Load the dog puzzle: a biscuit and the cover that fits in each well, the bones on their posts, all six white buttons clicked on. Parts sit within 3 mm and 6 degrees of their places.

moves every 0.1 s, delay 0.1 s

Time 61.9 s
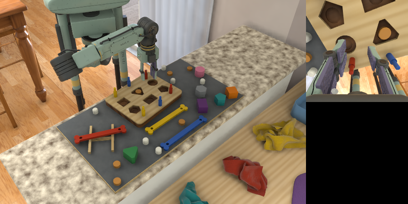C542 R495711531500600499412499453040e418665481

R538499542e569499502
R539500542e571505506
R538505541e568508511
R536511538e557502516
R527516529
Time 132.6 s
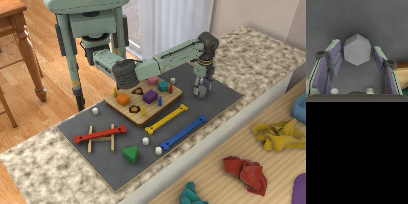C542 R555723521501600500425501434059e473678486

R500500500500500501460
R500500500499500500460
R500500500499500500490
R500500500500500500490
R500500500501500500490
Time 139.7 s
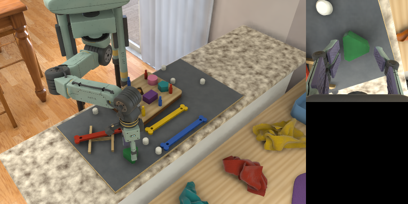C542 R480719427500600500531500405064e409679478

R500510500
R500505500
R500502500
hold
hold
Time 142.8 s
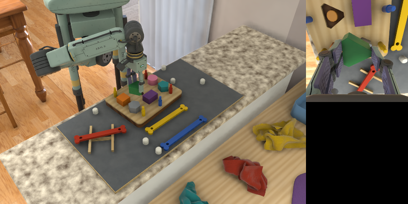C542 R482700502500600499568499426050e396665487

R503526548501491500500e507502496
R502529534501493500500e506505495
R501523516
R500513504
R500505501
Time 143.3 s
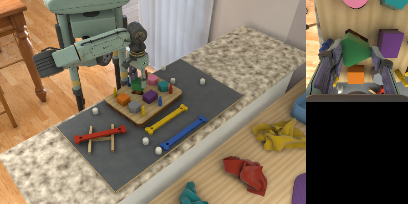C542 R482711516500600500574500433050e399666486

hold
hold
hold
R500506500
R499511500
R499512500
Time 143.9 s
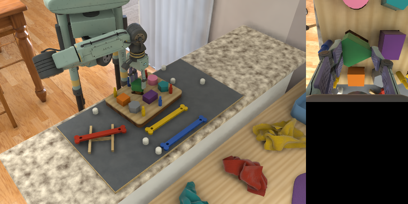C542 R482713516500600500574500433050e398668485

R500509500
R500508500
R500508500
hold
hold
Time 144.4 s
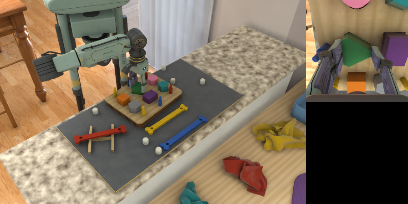C542 R482718516500600500574500433050e398670484

hold
R500500500500500500510
R500500500500500500508
hold
hold
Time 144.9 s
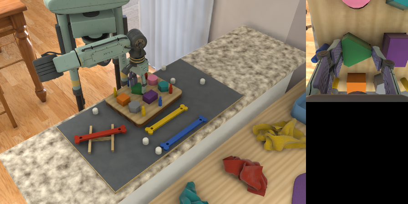C542 R482718516500600500574500433058e398670484

R500495500
R500484500
R505474495e504488504
R512468486500501500500e510485503
R520471476e517486500
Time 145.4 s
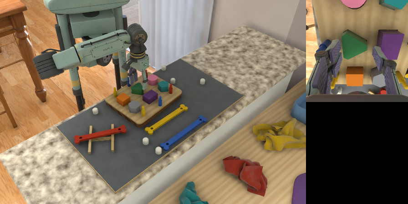C542 R483710514500600500574500433058e399667485

R525477470500502500500
R529484466
R530489464500502500500
R531494463499502500500e527496495
R531499463499502500500e526497496
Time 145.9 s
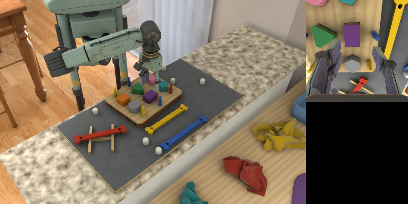C542 R500700496500600501572501430058e414663483

R531506464499502499500e526502494
R529515466499502499500e525508492
R525526471499502499500e520513491
R517537480499502500500e512517491
R509538488e504517492
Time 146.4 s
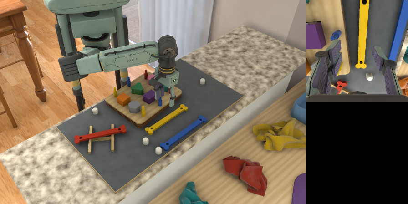C542 R513707481500600501569501428058e424665480

R504531495e499513495
R501519499
hold
R500502500
hold
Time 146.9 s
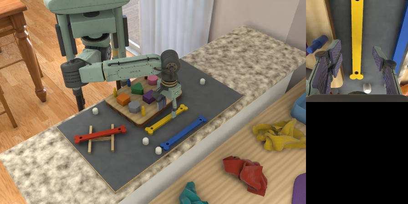C542 R515718479500600500569500427058e426671478

hold
R500516500500501500475
R500530501
R499527500
R500515500e497506498
R500505500e498499500
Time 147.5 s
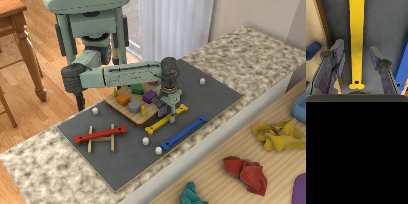C542 R515727479500600500568500427043e425676476

hold
hold
hold
R500500500500500500466
hold
hold
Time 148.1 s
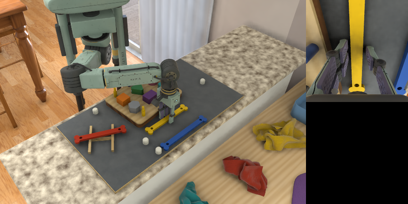C542 R514729479500600500568500427032e425676476

hold
hold
hold
hold
hold
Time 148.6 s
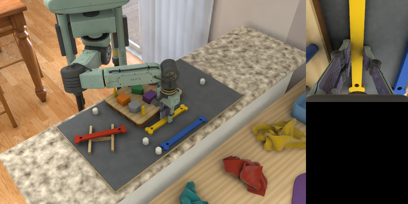C542 R515729479500600500568500427021e425676476

R500487500
R500465500
R499455501500504500500e502478508
R499462501500511500500e501478509
R498471501500517500500e499480509
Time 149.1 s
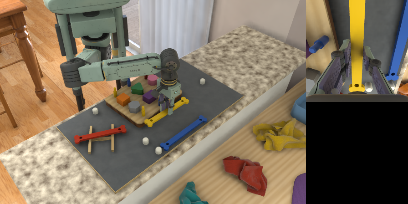C542 R514715479500600500565500424021e425671478

R496475501500518500500
R492476502500518500500
R490477503500518500500e494495503
R487479505500518500500e493499501
R484481505500518501500e489494504
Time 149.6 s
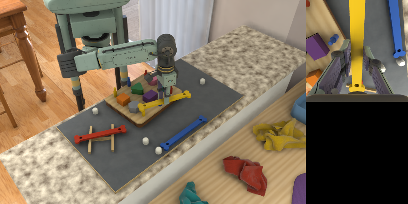C542 R511702480501600500536499407021e423663482

R482484506500518501500e484489508
R480487507501518500500e481488510
R478490508501518500500e479493508
R477493508500518500500e480503503
R476495508500518500500e480505503
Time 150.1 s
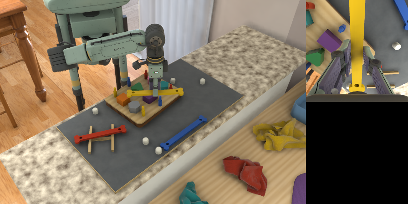C542 R499694484501600499500499400021e412660485

R475498508501518501500
R476500508501517501500
R477501508500518500500
R476503508500518500500
R476505508501518500500
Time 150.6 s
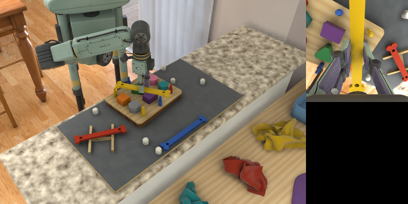C542 R486694488501600499467499406021e399659490

R477507508501518501500e478508506
R478508508500518501500e480511504
R479511507500518500500e478507508
R481515507501518500500e478503512
R486516505501514500500
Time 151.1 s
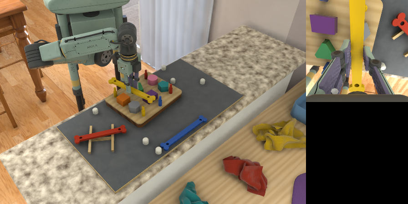C542 R475699492501600499441500420021e389662493

R494516502
R499511500
hold
hold
hold
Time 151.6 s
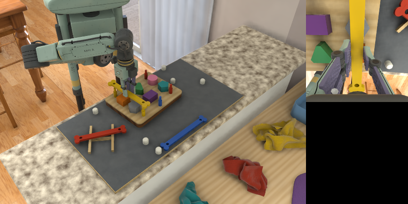C542 R472705493500600500433500425021e384664495

R500505500
R500510501500501500500
R500511501
R500509500
R499512500
R500515500
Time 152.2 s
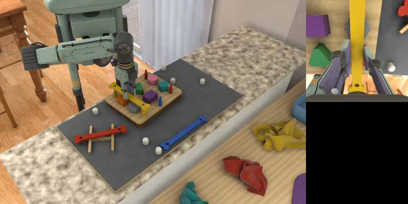C542 R472709493500600500433500426021e383666494

R500512500e499502500
R500508500
hold
hold
hold
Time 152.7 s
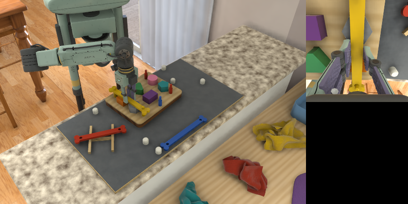C542 R472714493500600500433500426021e383667494

R500501500500500500513
hold
hold
hold
hold
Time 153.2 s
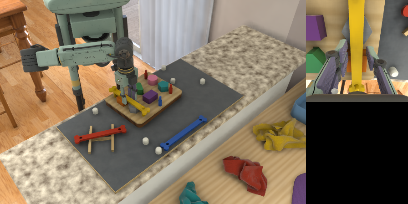C542 R472714493500600500433500426034e383667494

hold
R500494500
R500484500
R506479497500496500500
R514483492500488501500
R522489487500483501500
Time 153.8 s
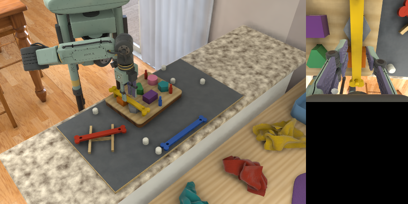C542 R473709492501600500434500424034e384666494

R525494486500482500500e527500484
R526496485500482500500
R526497485499482500500
R527498485499482499500
R527499484500482499500
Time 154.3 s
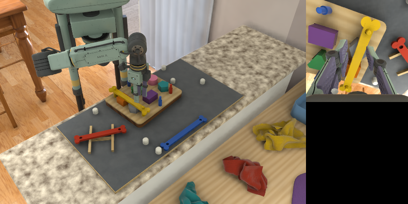C542 R486705485500600500462500408034e399666486

R527500484500481500500
R526501485499482500500e527503491
R527501485499482500500e527503492
R526501485499482499500e527506492
R526502485500482499500e527506493
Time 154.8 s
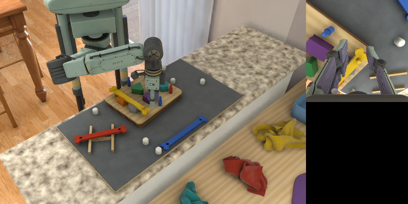C542 R501705477499600500495500400034e414669480

R527502485500482499500
R527502485499482500500
R527503485499482500500
R526504485499482499500
R526506485500482499500
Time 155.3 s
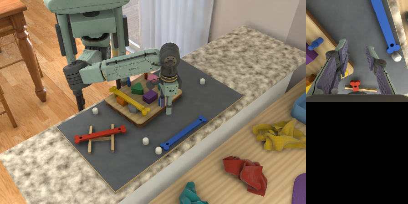C542 R516706469500600500531501405034e433674477

R526507485500482500500e526504500
R525508486499482500500
R523511487499482499500
R521517488499481499500
R514520491499486499500
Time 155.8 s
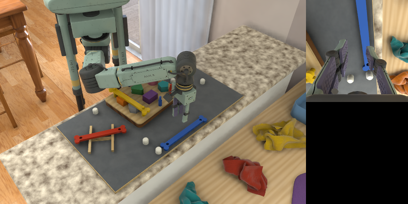C542 R529710462500600501558501419034e444676477

R507520497
R501516499500498500500
R499508500
hold
hold
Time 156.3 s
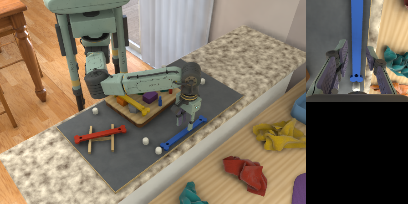C542 R532718460500600500569501428034e447682476

hold
R500516500500501500500e497506498
R501530501e494511497
R500528501
R500513500
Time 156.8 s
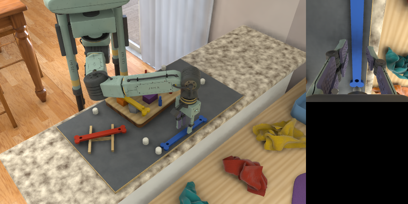C542 R532725460500600500568500427034e446684475

R500505501
hold
hold
hold
R500499500500500500466
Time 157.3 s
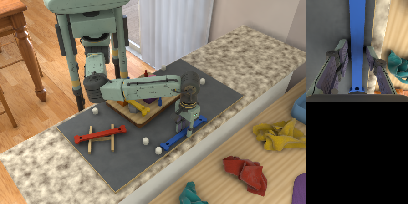C542 R532729460500600500568500427034e445686475

hold
hold
hold
hold
hold
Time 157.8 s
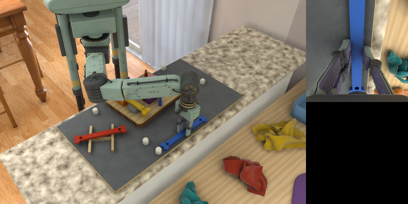C542 R532728460500600500568500427021e445686475

hold
hold
R500495500
R500486500
R499476501500505500500
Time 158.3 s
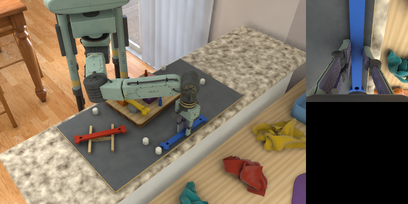C542 R532727460500600500568500427021e446686475

R496469505500512500500
R492468509499518500500e493481504
R487470515500520500500e488480504
R484475519500520500500e484483503
R481479521500520500500e480485503
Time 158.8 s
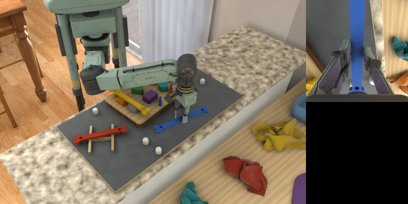C542 R528712465500600500546499411021e443678476

R480482524501520500500
R479485526501520500500
R478487526501519501500
R477489526501519501500
R477491526501520501500e477487506
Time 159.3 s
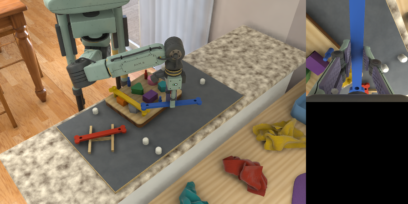C542 R516703479500600499508499400021e430670478

R477492527501520500500e476485508
R477493527501520500500e476487508
R477495528501520500500e476488509
R477496527501520501500
R476497527501520501500
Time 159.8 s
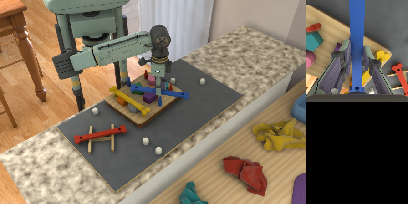C542 R504700492501600499475500403021e419664481

R476498528500520500500e478494508
R476500528500520500500e481502504
R477503527501520500500e481502505
R478508526501520501500e481500506
R484511520501516501500e488505501
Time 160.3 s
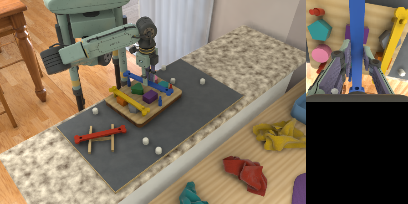C542 R492700506500600499442500419021e407662485

R492513510501508500500e496514494
R498511501e501515492
hold
hold
hold
